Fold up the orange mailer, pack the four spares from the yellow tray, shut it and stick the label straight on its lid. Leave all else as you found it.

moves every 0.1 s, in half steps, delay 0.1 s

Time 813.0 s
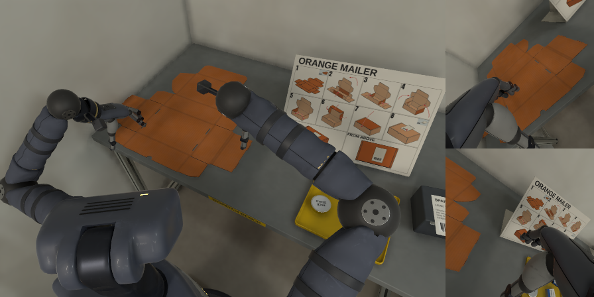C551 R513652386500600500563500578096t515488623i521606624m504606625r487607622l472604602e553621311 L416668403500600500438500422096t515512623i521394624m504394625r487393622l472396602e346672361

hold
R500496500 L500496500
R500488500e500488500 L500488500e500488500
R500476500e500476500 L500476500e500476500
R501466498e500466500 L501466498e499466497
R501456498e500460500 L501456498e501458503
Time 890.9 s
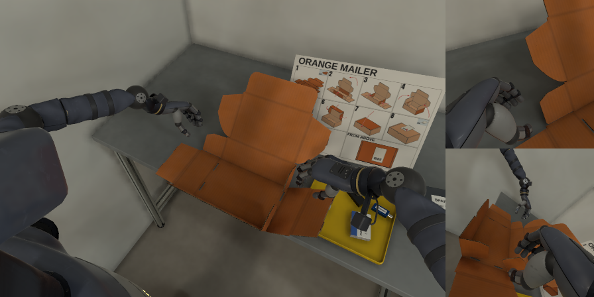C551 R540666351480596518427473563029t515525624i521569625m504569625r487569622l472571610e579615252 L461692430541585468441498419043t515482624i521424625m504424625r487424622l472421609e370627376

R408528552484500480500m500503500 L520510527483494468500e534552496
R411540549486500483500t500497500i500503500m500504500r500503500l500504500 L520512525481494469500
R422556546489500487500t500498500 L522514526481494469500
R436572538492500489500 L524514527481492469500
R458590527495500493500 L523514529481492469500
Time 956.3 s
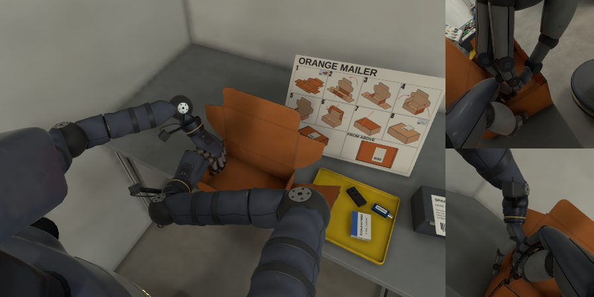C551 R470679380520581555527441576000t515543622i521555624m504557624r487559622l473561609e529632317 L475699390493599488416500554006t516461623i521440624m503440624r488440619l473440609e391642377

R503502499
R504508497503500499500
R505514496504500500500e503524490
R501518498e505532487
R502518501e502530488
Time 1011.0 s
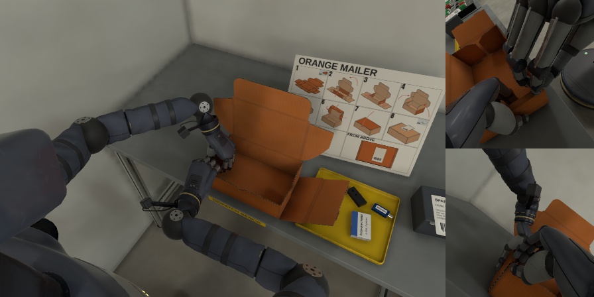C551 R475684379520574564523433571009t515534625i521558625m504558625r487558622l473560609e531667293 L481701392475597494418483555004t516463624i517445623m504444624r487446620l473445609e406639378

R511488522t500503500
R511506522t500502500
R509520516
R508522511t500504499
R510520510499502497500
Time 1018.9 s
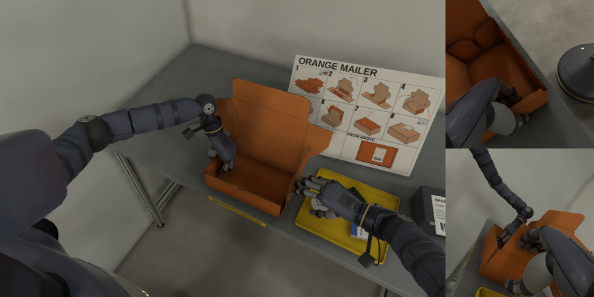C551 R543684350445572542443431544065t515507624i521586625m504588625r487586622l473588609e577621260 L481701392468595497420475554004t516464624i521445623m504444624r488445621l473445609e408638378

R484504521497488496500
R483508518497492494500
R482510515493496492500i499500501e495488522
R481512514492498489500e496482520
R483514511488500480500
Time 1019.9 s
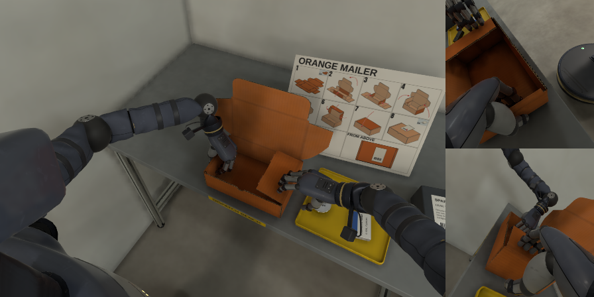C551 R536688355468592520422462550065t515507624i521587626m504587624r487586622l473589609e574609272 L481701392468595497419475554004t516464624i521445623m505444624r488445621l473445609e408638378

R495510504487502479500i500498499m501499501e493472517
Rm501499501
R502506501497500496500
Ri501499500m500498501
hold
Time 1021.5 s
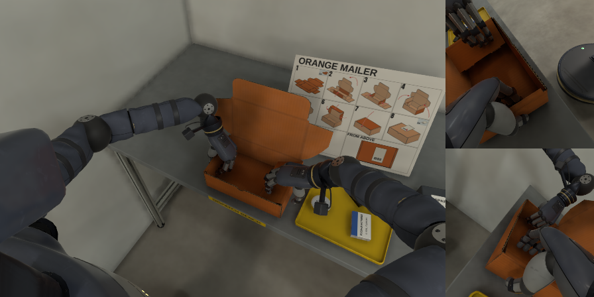C551 R529692361489599506412487546058t515511624i521583625m504585625r487583622l473585609e568604285 L481701392468595497419475554004t516463624i521445623m505444624r488445621l473445609e408638378

R502520501497500494500t500507500i500496500m500496500r500497500l500497500e494504511
R502522501495500493500t500506500i500495500m500496500r500496500l500497500e496512507
R502520501495500493500m500496500l500496500e495508509
R504518500497500494500t500504500i500495500m500496500r500496500l500496500
R505514498498500495500t500504500i500496500m500496500r500496500l500496500
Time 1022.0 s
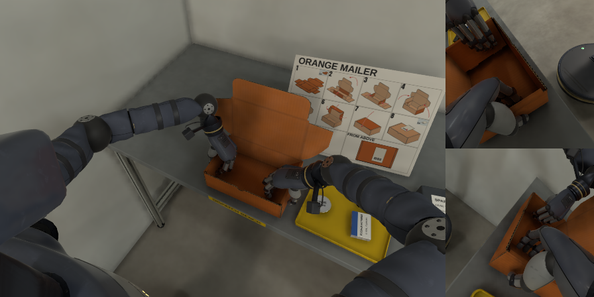C551 R529697360496600502412495547045t515520624i521579625m504581625r487577622l473579609e567606288 L481701392468595497419475554004t516463624i521445623m505444624r488445621l473445609e408638378

R505512498498502495500i500496500m500496500r500496500l500497500 Lt500467484m500504498
R505508498497502496500t500504499i500496500m500496500r500498499l500497500e501502498
R507506499t500504499i500495500m500496500r500498499l500497500
R508506498l500497500
R508504498501500503500t500503500i500496500m500497500l500497500
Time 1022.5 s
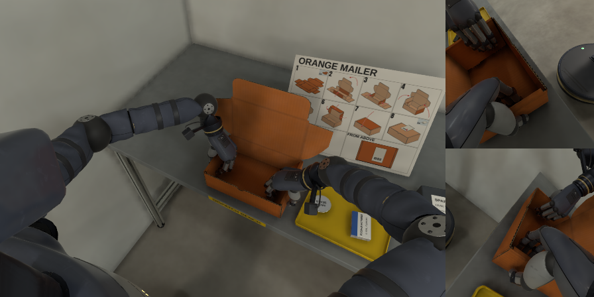C551 R530699360499600500412499547035t515525623i521575625m504576625r487573621l473574609e566606288 L481701392468595497419475554004t516463624i521445623m505444624r488445621l473445609e408638378

R508502498502500505500i500496500l500497500
Rt500502500i500496500m500497500
Rt500503499i500495499m500496499l500498500
Rt500504499i500494499m500496499l500498500
Rt500505499i500493499m500496499
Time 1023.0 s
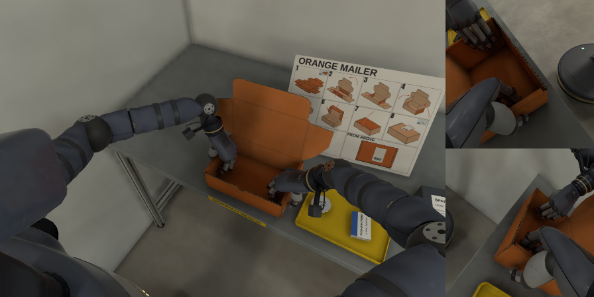C551 R531699359497600501412497547029t515529623i521573626m504573626r487572621l473570609e567607287 L481701392468595497419475554004t516463624i521444623m505444624r488445621l473445609e408638378

Rt500505499m500496499
Rt501506499i500494499l500499500
R504498502501500498500t501508499i500493499m500496500r500499500l500498500
R505498503498502495500t501509498
R505498503497502494500t501510497i499492498m500495499l500498500e499496502
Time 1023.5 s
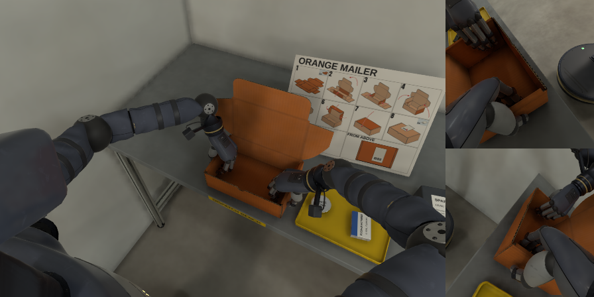C551 R531699359497600501412497547023t516532623i521570625m504570625r487572621l473568609e567607287 L481701392468595497419475554004t516463624i521444623m505444624r488445621l473445609e408638378

Rt501511497i499490498m500494499r500499500l500498500
Rt501512496i499489497m500493498
Rt501513496r500499500
Rt502515495i500488497m500493498r500499500l500499500
Rt502516494r500498500
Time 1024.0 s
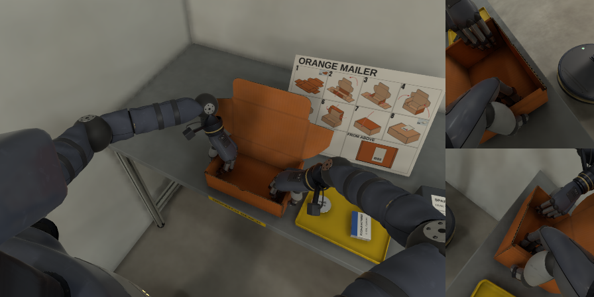C551 R532699359500600500412500548021t515533623i521568625m504569625r487571621l473566609e567607287 L482701392468595497419475554004t516463624i521444623m505443624r488445621l473445609e408638378

Rt502517494
Rt502518494i499487497m500493498r500498500
Rt502519493r500498500
R504500502502500505500t502521492i499486496m501492497l499499500
R508498502508498518500t502522492i499485496m501491498r500498500
R511498501512500520500t503523491i499484495m500491497r500498500
Rt503523491i499483495m500490497r500497499l501498500
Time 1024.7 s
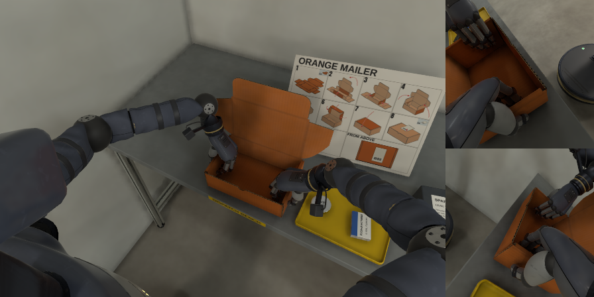C551 R532699360494600503412494547019t515534623i521568625m504568625r487568621l472565609e569610285 L481701392469595497419475554004t516463624i521444623m505443624r488445621l473445609e408638378

R502498501501500503500t503523490i500482494m500489496r501496499l501497499
Rt503523490l501496499
R498498504t503524490i499483495
Rt503525489r500498500
Rt503526488i499485495m500492497r500498500
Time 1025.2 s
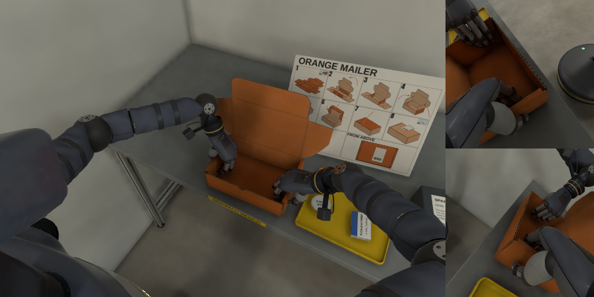C551 R533698360490599505412489547011t516537622i521563625m504564625r488565621l473563609e570613282 L482701392469595497419475554004t516463624i521444623m505443624r488445621l473445609e408638378

Rt504527487i500484494m500492497r500498500l500498500
Rt504528487i500484494r500498500
Rm501493498r500498500l500498500
Rr500498500l500497500
Rr500498500
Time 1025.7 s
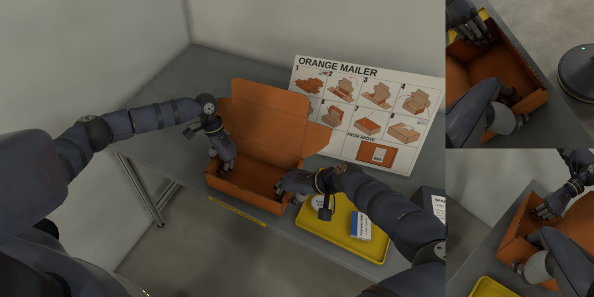C551 R534698359490599505413489547004t516541622i522559624m504560624r488562621l473562609e570613282 L481701393469595497419475553004t516463624i521444623m505443624r488445621l473445609e408638378

R493500505495500493500r500498499l501496499
R490502506490500481500r500497499l501496499
R489502508488500475500
R489502508488500475500r500499500
R489502508486500476500t503527486r500499500e472468539
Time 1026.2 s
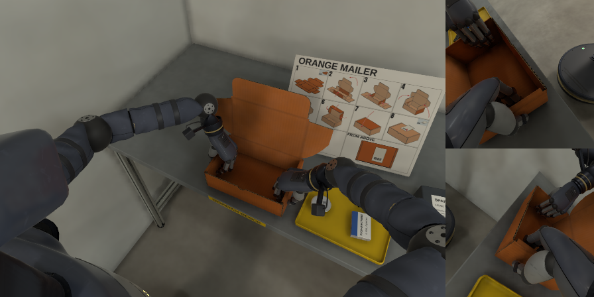C551 R534699360501600500412501547004t516540622i522559624m505559624r488560620l473559609e567607287 L481701393468595497419475553004t516463624i521444623m505443624r488445621l473445609e408638378

R491504509486500476500l500499500e471476536
R491506509487500474500l499500500e470484538
R491506509487498474500r500499500e468484537
R491508509487498474500t503529485m500496499e466484536 L498510499
R491510509487500477500e467492534
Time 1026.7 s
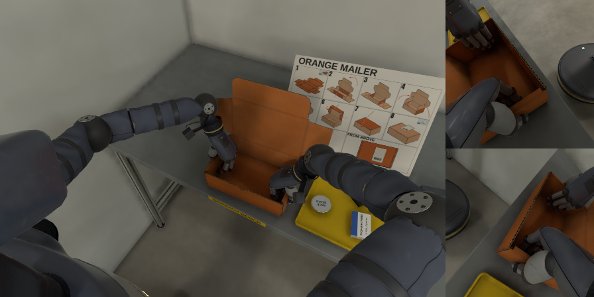C551 R533699360523597488415526545004t516539623i522558624m505559623r488559620l473558609e560601296 L481701393468595497419475553004t516463624i521444623m505443624r488445621l473445609e408638378

R494508506493500484500
Rt502529485m500497500r500498500
Ri499490497r500499500
hold
Rm500497499r500498500
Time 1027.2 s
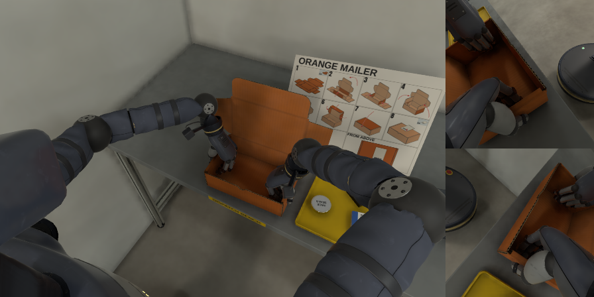C551 R533700360532593483418536544005t516538623i522558623m505559624r488558621l472558609e557599300 L481701393468595497419474553004t516463624i521444623m505444624r488445621l473445609e408638378

R495508504
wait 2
R498506504504500509500r500497499e519522483 L498506499501498494500t498475489i499512495m500502500l499499500
R501504503511500522500 L497504501502496485500t498484494i499508497m500501500r500501499
R502502501514500528500t502531484e546554450 L497500501503496481500t499494498i500503499m500501500r500501500l500499500
R502500501515498531500 L498498504504496480500t500501500i500499500m500500499r500499500
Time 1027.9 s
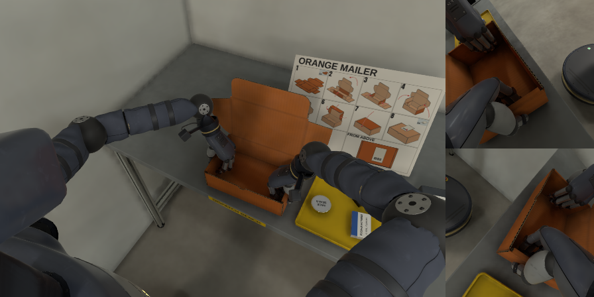C551 R533699361522597488414525545005t516538623i521557624m505559624r488558621l472558609e561603296 L481701393475597498417480551005t515464624i521444623m505443625r488445621l472444609e405639378

R503500499515500531500 L498496504503494479500t501501500i501498500m500498500r500498500l501499500
R503500499514500528500i499488495r501495498 L497494501503494479500t501499500i500499500m500499500r500499500
R501500498511500517500t503527486 L497494501503494479500t501499499i500498500m500498500r500498500l500498500
L497488501504496480500t500506499i500493501m500493500r500491500l500493500
L499462502502498488500t500508499i500491501m500491500l499488500
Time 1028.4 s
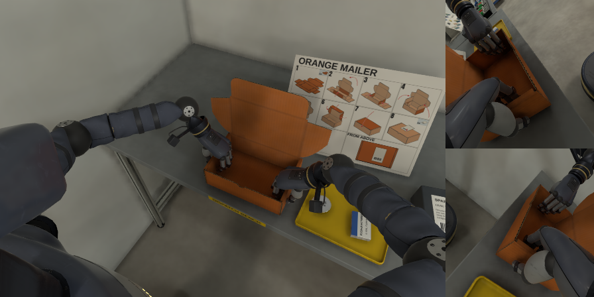C551 R533699361500600500411500546004t516541622i521559624m504560625r488559622l472559609e568615284 L481700394494600500412495547012t515468625i521442623m505441624r488443621l473442609e394641377

L500432500t500508499i500493501m499493501r499491501l499489500
Rt502527486i499483494m500492498r500493497l501499500 L502408501498498499500t500503500i500496501m499496501
L506398501497494501500
L512400500493484501500t500499501r500499500
R500500500 L516412500488476500500e501464514
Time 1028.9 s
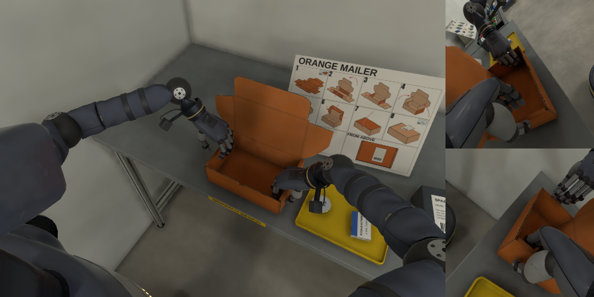C551 R533699361500600500411500546003t516541622i521560625m504560625r487559621l473558609e569616284 L482679394498600500410498543028t515475624i521433625m504433625r487432622l472430609e389635379

L520430502487470499500
L523444504485466498500
L524454502484466500500
R500500500 L522460501484466500500
L521460503485466498500
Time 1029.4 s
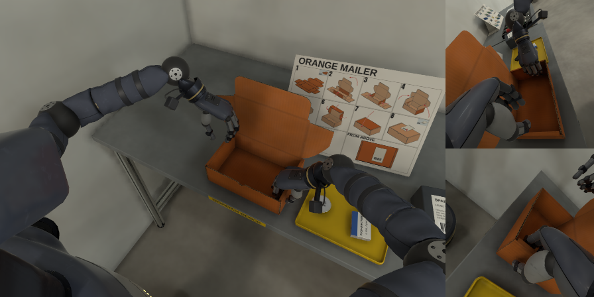C551 R533699361500600500411500546003t516541622i521560625m504559625r487558621l473558609e569616284 L488663393500599486401502516027t515475624i521433625m504433625r488432622l472430609e391628381

L520460502485466498500
L520462502484466500500
Rt501527486r501493497 L520462502484466500500
L522460501487468499500
L522460501487468499500
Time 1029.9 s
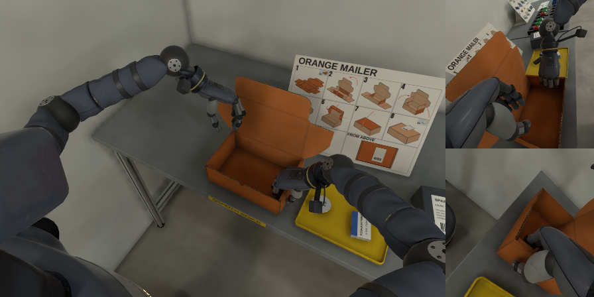C551 R533699361500600500411500546003t516541622i521560625m504559625r487558621l473558609e569616284 L493652394507596473401502484027t515475624i521433625m504433625r488432622l472430609e392625382

L521460500485466498500e503476504
L518460501486466497500
L517458502487466495500
L515458502485466494500
L515456502485466494500
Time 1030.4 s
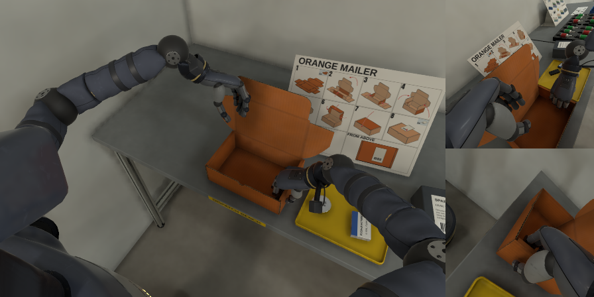C551 R533699361500600500411500546003t516541622i521560625m504559625r487558621l473558609e569616284 L499641394519591464411501454027t515475624i521433625m504433625r488432622l472430609e393619383

L515456502486466492500
L515456502489466491500
Rt500526487r501492496 L514458503490466490500t500501500i500498500m500498500r500498500l500498500
L516460509491466488500
L519462515492466486500t500503500i500496500m500496500r500496500l500496500
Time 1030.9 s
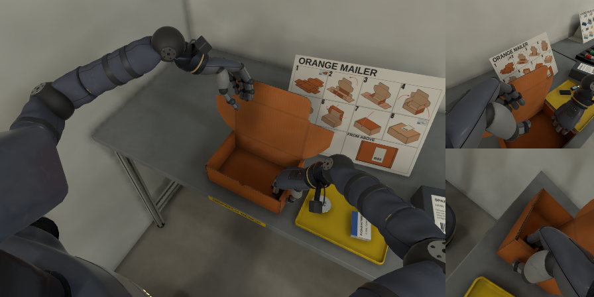C551 R533699361500600500411500546003t516541622i521560625m504559625r487558621l473558609e569616284 L504629394538585463429501429028t515475624i521432625m504432625r488431622l472429609e393616383

L523470524495470488500
L527480533497474489500t500504500i500496500m500496500r500496500l500496500e517486502
Re498494504 L529492539500480491500t500504500i500497500m500497500r500497500l500497500e519490503
L526500540505484491500t500504500i500497500m500497500r500497500l500497500e518502501
L523504540507488492500t500504500i500496500m500496500r500496500l500496500
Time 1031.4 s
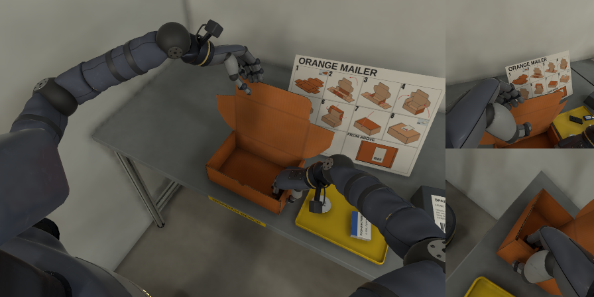C551 R533699361500600500411500546003t516541622i521560625m504559625r487557621l473558609e569616284 L511623403554579471448504414038t515480624i521427625m504426625r488426622l472424609e396613384

L523504538506490494500t500503500
L514502524
hold
hold
L498500499
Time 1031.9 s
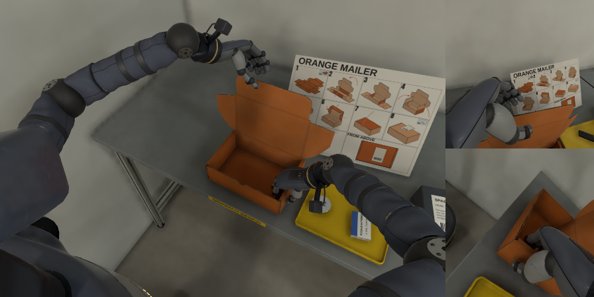C551 R533699361500600500411500546003t516541622i521560625m504559625r487557621l473558609e569615284 L515624409558578477453509412045t515483624i521423625m504423625r488422622l472420609e400614384

hold
hold
L499498497
R501498498 L497498496500498500500
R501498498500500500500 L499498497
hold
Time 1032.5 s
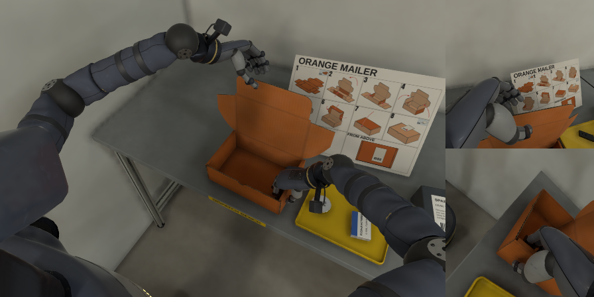C551 R533699361500600500411500546003t516541622i521560625m504559625r487557621l473558609e569615284 L515624409559578477454509412045t515483624i521423625m504423625r488422622l472420609e400614384

hold
hold
Rt499526487 L503528504501508498500
L507556508500514496500
L508564511500512496500
L507548508500510496500
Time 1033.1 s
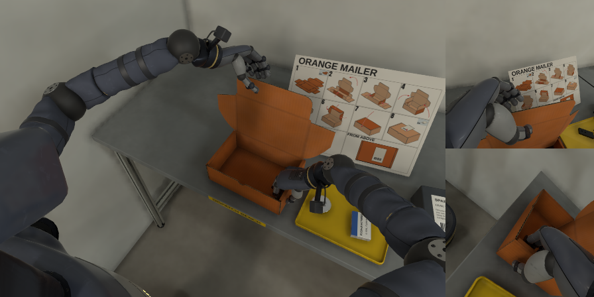C551 R533699361500600500411500546003t516541622i521560625m504559625r487557620l473558609e569615284 L516629409558577475450509414045t515483624i521423625m504423625r488422622l472420609e399618384

L503526504
L500508500501502498500
hold
Lt500498500i500503500m500503500r500503500l500503500
Lt501494500i500502500m500501500
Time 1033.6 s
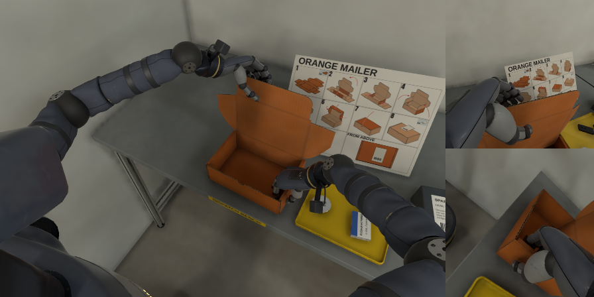C551 R533699361500600500411500546003t516541622i521560625m504559625r487557620l473558609e569615284 L517636410559576472446511417045t515483624i521423625m504423625r488422622l472420609e399622383

Lt500498500i500502500m500502500
Lt500495499i500502500
Lt500498500i500504500m500504500r500503500l500503500
Lt500496500i500502500m500501500
Lt500500501i500502500m500503500
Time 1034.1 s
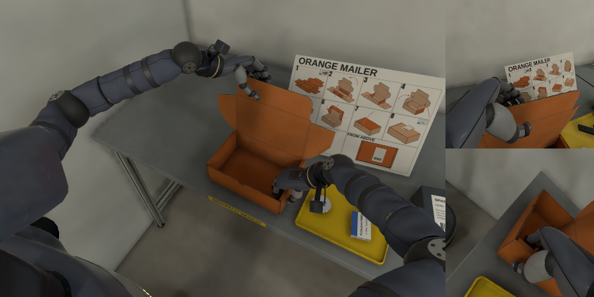C551 R533699361500600500411500546003t516541622i521560625m504559625r487557620l473558609e569615284 L517636410559576472446511416036t515478624i521427625m504426625r488426622l472424609e399622383

Lt500496500i500503500m500501500
Lt500498500m500504500r500503500l500503500
Lt500496499i500501500m500501500
Lt500492498i500503499m500502499r500505500l500505500
Rt498526487r502492496 Lt500501500i500501500m500502500
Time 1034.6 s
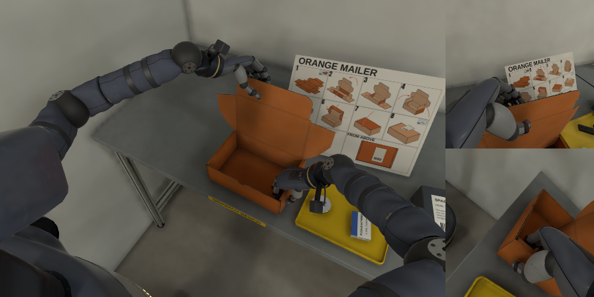C551 R533699361500600500411500546003t516541622i521560625m504559625r487557620l473558609e569615284 L517636410559576472446511416029t515474624i521431625m504430625r488430622l472428609e399622383

Lt500497500i500503500
Lt501492498i500505499m500502500
Rr500494497 Lt500500501i500502500m500502500
Lt500499500i500501500
Lt500496499i500502500m500502500r500503500l500503500
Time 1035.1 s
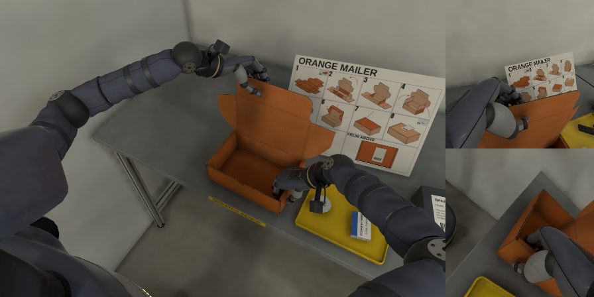C551 R533699361500600500411500546003t516541622i521560625m504559625r489557620l473558609e569615284 L517636410559576472446511416018t516467623i521436624m504432625r488433622l472431609e399622383

Lt500502500i500500501
Lt500497500i500501500
Lt499503501i500501500m500502500
Lt500498500m500501500
Lt500492498i500505499m500502500
Lt500499501i500503501m500504501r500503500l500503500
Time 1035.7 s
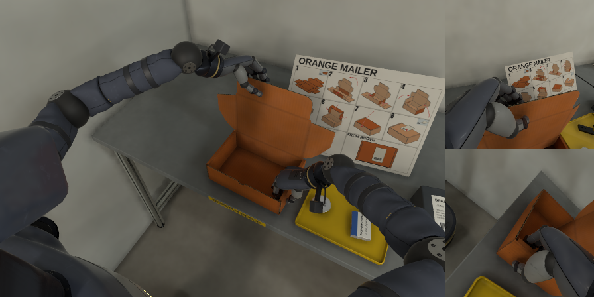C551 R533699361500600500411500546003t516541622i521560625m504559625r488557620l473558609e569615284 L517636410559576472446511416017t515467624i521437625m504435625r488436622l472434609e399622383

hold
Lt500503501i500499500m499500500
Lt500501500i500501499m500502499
Lt500498500i500503500m500504500r500503500l500503500
Lt500496499i500503500m500502500
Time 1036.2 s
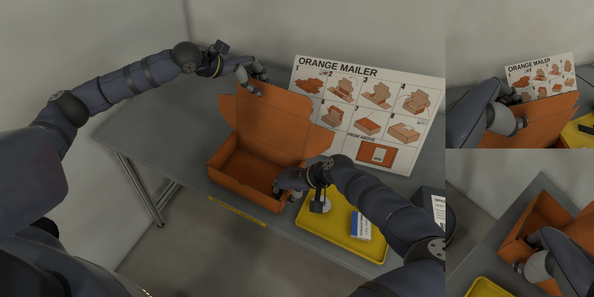C551 R533699361500600500411500546003t516541622i521560625m504559625r488557620l473558609e569615284 L517636410559576472446511416012t515466624i521440625m504439625r488439622l472437609e399622383

Lt500498500i500501500m500502500
Lt500497499i500502499m500501499
Rm500493496r501493496 Lt500493498i500504499m500503499r500505500l500505500
Lt500497500i500503500m500505500
Lt500499501i500502501r500505500l500505500
Lt500505501i500498500m500504500r500504500l501504500
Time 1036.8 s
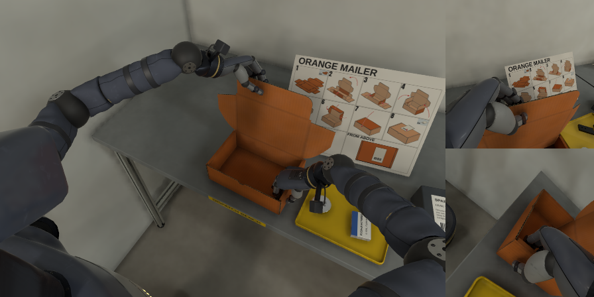C551 R533699361500600500411500546003t515541622i521560625m504559625r488557620l473558609e569615284 L517636410559576472446511416001t515460623i521444625m504444625r488445622l472443609e399622383

Lt500501500i499500500m500501500
Rm501494497r501494497 Lt500494498i499503499m500501499
Lt501486496i499507498m500502499
Lt501483494i500509497m500503498r500503499
Li500507497r501504498
